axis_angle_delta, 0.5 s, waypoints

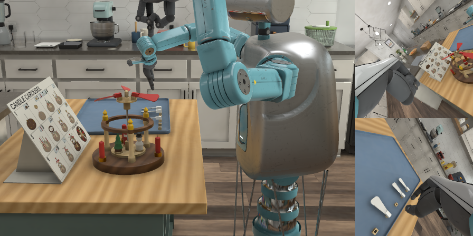R 487 -512 170, -21 -2 -98, 15 -99 -1, 9, tips 15 30 124, 15 64 125, 6 44 74. L 420 316 502, 23 -12 -97, -87 42 -26, 0, tips 21 -44 80, 17 -47 124, 6 -43 74. Base. Camera 327 1444 626, 2 -96 -30, -100 -2 0

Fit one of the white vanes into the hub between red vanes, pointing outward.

right position: -1.8 -9.9 -6.5; rotation: -0.17 0.43 -0.89 5.4; gripper: 0.9; thumb: 0.0 0.0 0.0; index: 0.0 0.0 0.0; middle: 0.0 0.0 0.0
left position: 0.0 0.0 0.0; rotation: 0.82 0.50 0.27 0.1; thumb: 0.1 -0.1 0.1; index: -0.1 -0.1 0.1; middle: 0.0 0.0 0.0
